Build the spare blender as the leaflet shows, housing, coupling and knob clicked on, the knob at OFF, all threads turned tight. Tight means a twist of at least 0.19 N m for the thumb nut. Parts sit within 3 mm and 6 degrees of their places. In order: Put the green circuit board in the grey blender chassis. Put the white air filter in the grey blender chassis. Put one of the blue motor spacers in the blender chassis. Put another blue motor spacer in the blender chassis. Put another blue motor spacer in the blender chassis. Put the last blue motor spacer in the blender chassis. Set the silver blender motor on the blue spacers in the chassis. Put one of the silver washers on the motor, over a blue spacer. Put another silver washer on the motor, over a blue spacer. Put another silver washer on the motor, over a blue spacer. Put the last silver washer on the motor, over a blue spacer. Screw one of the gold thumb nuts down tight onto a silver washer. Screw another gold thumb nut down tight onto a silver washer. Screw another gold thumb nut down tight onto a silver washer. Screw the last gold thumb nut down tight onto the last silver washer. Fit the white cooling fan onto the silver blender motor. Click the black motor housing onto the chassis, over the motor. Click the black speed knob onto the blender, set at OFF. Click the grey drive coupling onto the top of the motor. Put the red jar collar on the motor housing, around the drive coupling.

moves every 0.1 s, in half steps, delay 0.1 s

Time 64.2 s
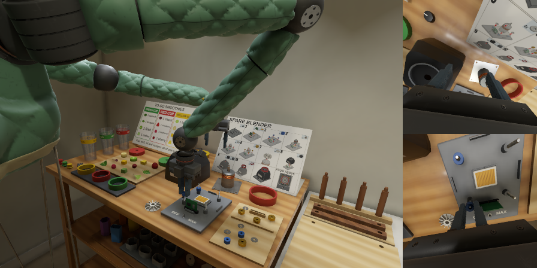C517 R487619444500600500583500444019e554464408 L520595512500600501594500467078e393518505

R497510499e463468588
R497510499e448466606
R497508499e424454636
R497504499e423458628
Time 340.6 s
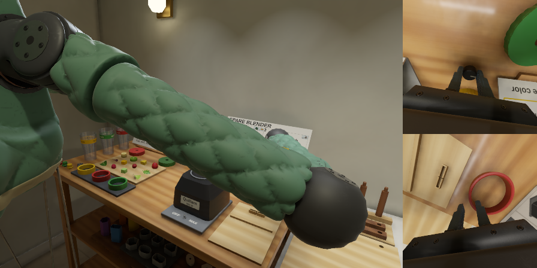C517 R570620449500600500484500599026e543550325 L489629549513598516423500564031e363528525

L498388487
L498384479
L498384470500498500500
L496392460
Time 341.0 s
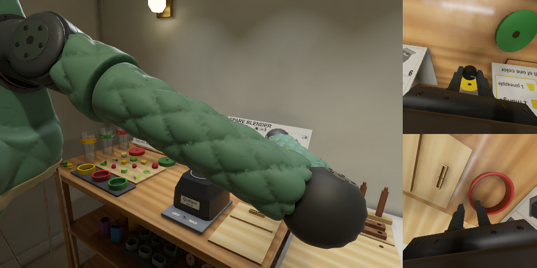C517 R570619449500600500484500599026e543550325 L489608547513598516423500564031e359516529

L498400443
L498410428498498501500
L498432410
L497450399500498500500
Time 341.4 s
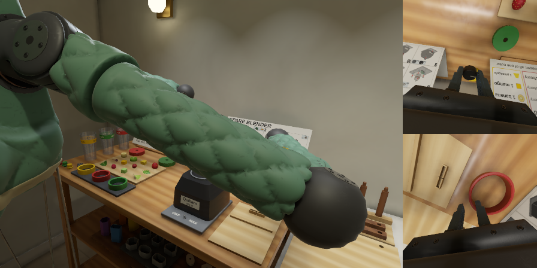C517 R570620449500600500484500599026e543550325 L489587535513598516423500563031e357503531

L499472389500496500500
L499486385
L498496383500498500500
L496498384500498500500
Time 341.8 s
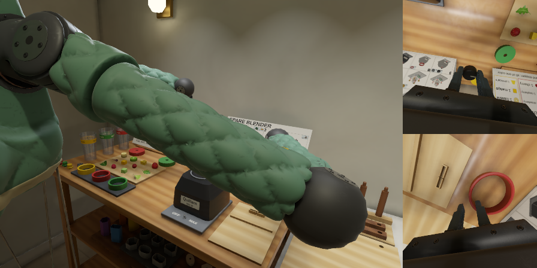C517 R570620449500600500484500599026e543550325 L489580513513598517421500562031e360498529

L497498386498496501500
L497498381
L497498381500498500500
L498496383500498500500
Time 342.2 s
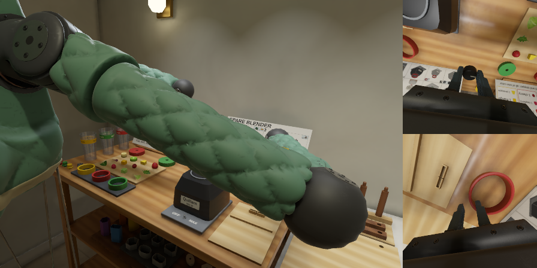C517 R570620449500600500484500599026e543550326 L489581489512598517420500560031e368497526

L497496381500496500500
L498498383
L498498383500498500500
L497500386500496500500
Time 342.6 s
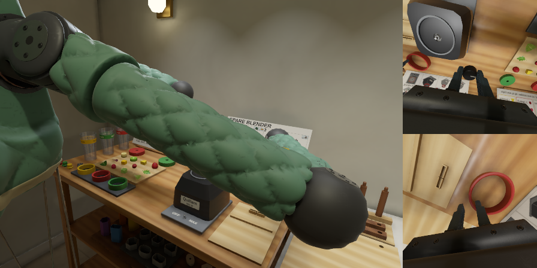C517 R570620449500600500484500599026e543550326 L489580464512598517419500558031e378497521

L496508388
Re504502512 L495522386497498499500e565536455
L498542396497498499500e558548455
L497560408500498500500e560554450
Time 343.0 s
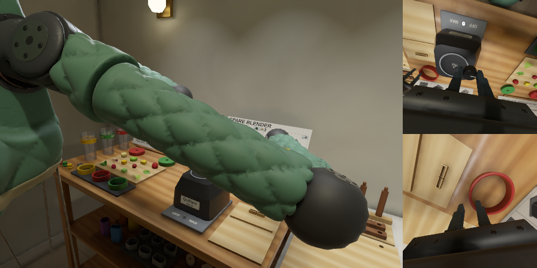C517 R570620449500600500484500599026e543550326 L489583441512598517418500557031e390499513

L498576428e551554455
L497584448e531576467
L498588465499498498500e512612474
L496584479e494634479
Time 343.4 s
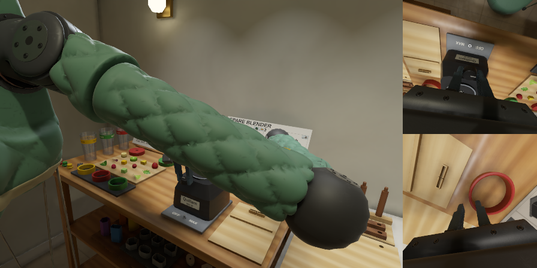C517 R570620449500600500484500599026e544550326 L489599425511598518417499556031e400511504

L496576491e484630481
L496564496e481616480
L498542496e489574483
L498526496e497538486
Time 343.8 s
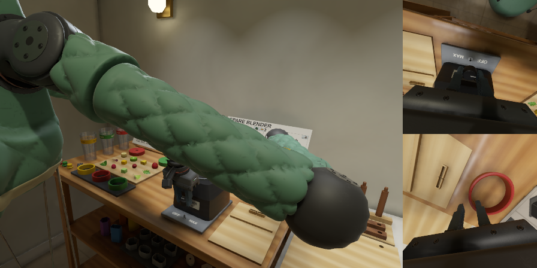C517 R570620449500600500484500599026e544550326 L489615422511598517416500555031e396536502

L497512499
L497502499
L497498499
hold
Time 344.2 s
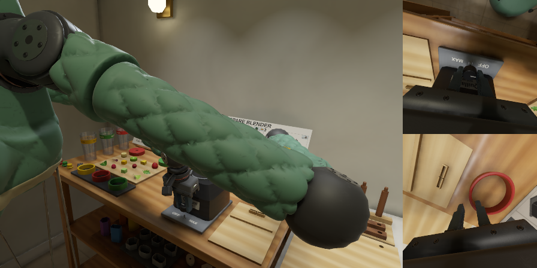C517 R570620449500600500484500599026e544550326 L489619422512598517416500555031e395541500

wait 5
L497500499
L497504499
L497508499e500522491
L497508499e496536488
